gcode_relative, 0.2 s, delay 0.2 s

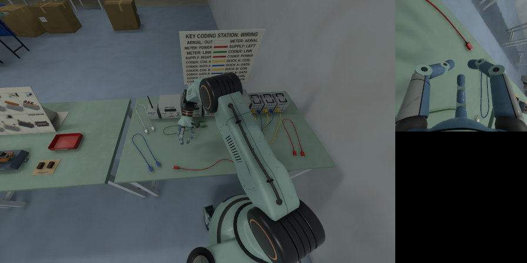R 426 202 99, -65 29 -70, 9 95 31, 30, tips 0 -23 147, 20 12 147, -19 11 146. Base. Head -11 56. Camera 39 196 767, 54 -11 -83, -19 -98 0

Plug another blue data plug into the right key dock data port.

G91 G1 X-14.5 Y39.7 Z-5.7 A0.5 B-0.6 C13.3 S29.8
